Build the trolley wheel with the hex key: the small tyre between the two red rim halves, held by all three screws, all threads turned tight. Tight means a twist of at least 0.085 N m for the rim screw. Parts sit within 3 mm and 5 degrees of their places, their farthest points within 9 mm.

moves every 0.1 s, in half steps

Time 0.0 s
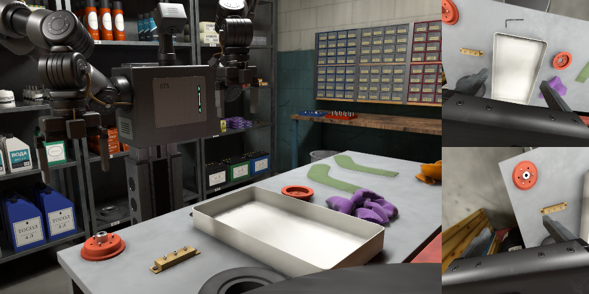C513 R422553426500600500578500562110e372464457 L511532490500600500578500562110e522441557

hold
hold
R496498498
R492496494499502497500
R486494488498502495500
R480494483497502492500
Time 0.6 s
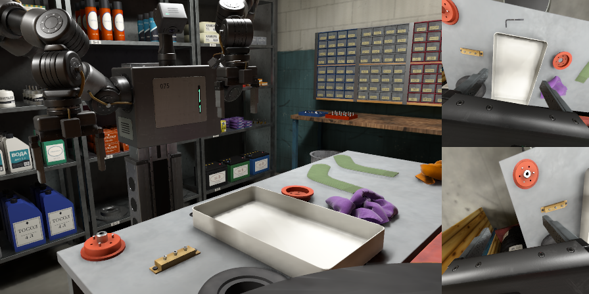C513 R420552424502600499579499561110e369465458 L511532490500600500578500562110e522441557

R472494479498504490500e465508511
R468492475496504489500e459510515
R463492472497504487500e453516517
R458494472497504485500e446524518
R453498469496504482500e441530519
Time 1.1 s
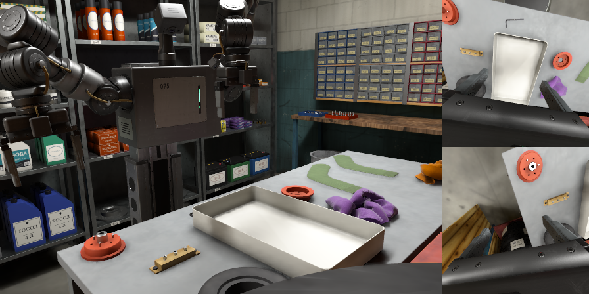C513 R411551417514599497581491559110e358469461 L511532490500600500578500562110e522441557

R449502467496504482500e438536520
R447510467495502479500e439546518
R449516467496502478500e437556517
R453524469494500477500e440564517
R456534471494500477500e445570515
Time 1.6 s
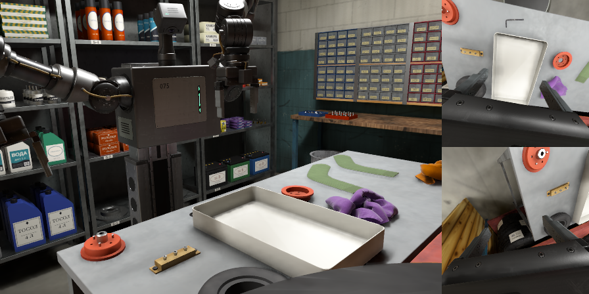C513 R398555409533594492578477558110e342481466 L511532490500600500578500562110e522441557

R464544473495496475500
R475552474495494475500
R489560474493492474500
R506568476491488473500e478602495
R525574477491484473500e492610485
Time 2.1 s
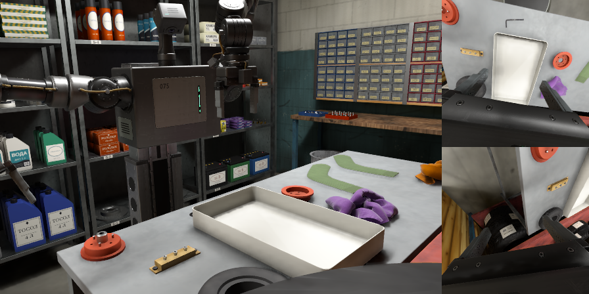C513 R395570403555583491566463566110e332504467 L511532490500600500578500562110e522441557

R546576476490482475500e511608474
R566576475489478477500e529602470
R586572476487474478500e543592464
R607562478484472478500e558584453
R626554481480468481500e572574451
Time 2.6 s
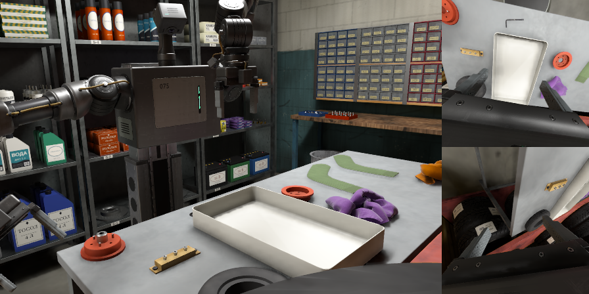C513 R416588397572569497541460582110e341530458 L511532490500600500578500562110e522441557

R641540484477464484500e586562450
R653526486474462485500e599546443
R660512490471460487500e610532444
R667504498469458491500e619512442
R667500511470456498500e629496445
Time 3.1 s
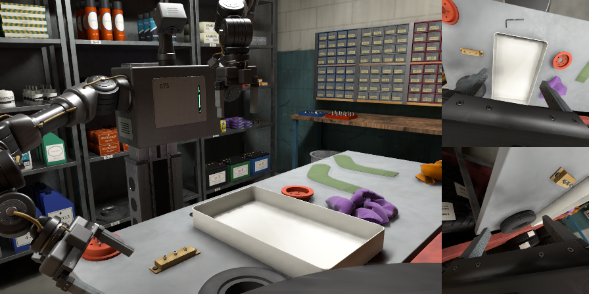C513 R456593394579561509505479598110e367540444 L511532490500600500578500562110e522441557

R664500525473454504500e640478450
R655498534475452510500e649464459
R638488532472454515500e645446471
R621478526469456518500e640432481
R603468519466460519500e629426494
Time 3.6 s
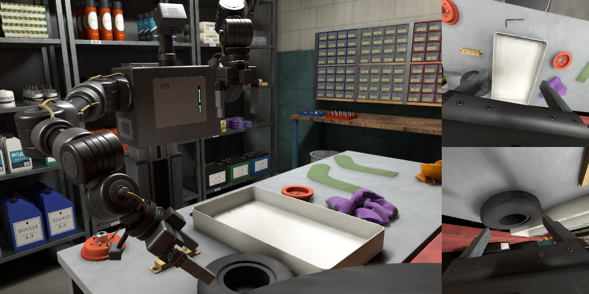C513 R492590401565573523465502594110e404530435 L511532490500600500578500562110e522441557

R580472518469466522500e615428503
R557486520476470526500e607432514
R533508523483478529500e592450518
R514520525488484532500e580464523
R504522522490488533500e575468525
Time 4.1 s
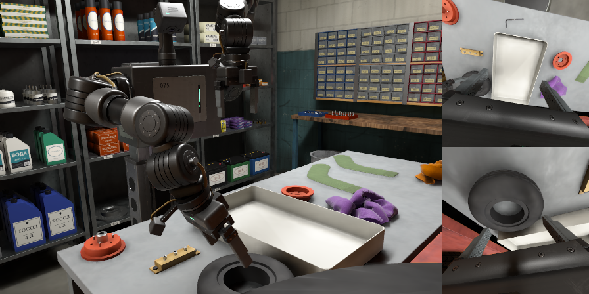C513 R502590407540589520444506583110e429515438 L511532490500600500578500562110e522440556

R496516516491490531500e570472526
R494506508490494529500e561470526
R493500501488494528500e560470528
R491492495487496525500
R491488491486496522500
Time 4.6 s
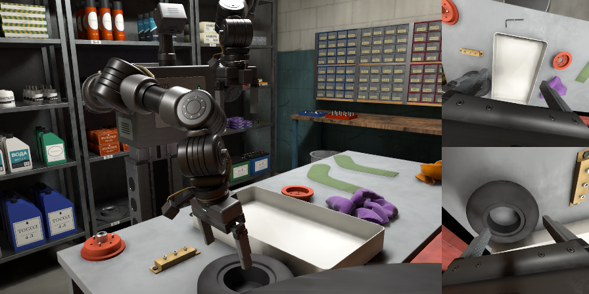C513 R501590408516598513439500579110e445508444 L511532490500600500578500562110e522441557

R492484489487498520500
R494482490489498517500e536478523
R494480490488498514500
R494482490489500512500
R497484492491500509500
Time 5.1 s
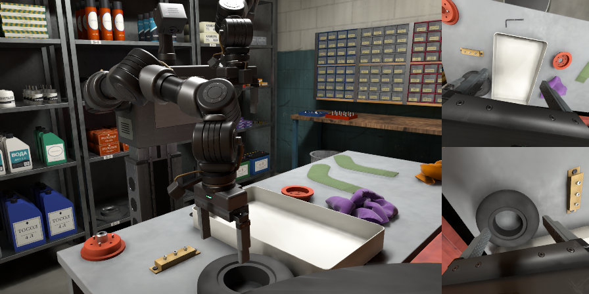C513 R499586405503600503438500579110e453503450 L511532490500600500578500562110e522441557

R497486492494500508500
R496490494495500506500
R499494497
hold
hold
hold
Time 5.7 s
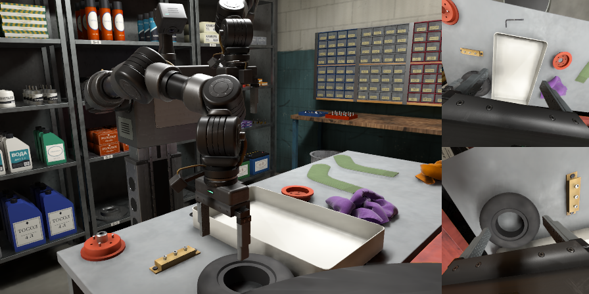C513 R499584404500600500438500579110e456502451 L511532490500600500578500562110e522441557

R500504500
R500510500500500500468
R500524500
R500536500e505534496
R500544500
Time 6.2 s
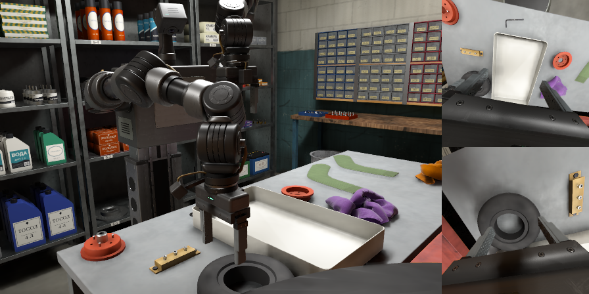C513 R499589404500600500438500579084e457506451 L511532490500600500578500562110e522441557

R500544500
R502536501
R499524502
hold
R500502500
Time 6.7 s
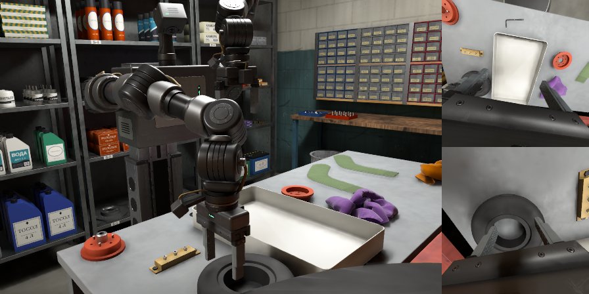C513 R499596404500600500438500579078e457512451 L511532490500600500578500562110e522441557

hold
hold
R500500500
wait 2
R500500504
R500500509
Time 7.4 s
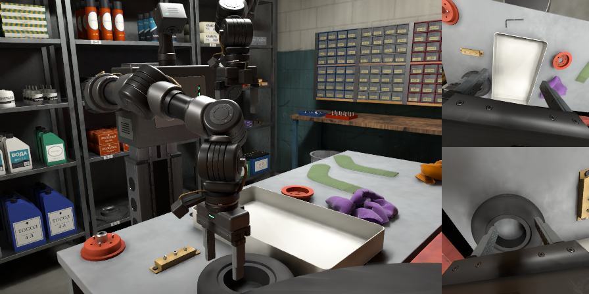C513 R499596404500600500438500579078e457512451 L511532490500600500578500562110e522441556

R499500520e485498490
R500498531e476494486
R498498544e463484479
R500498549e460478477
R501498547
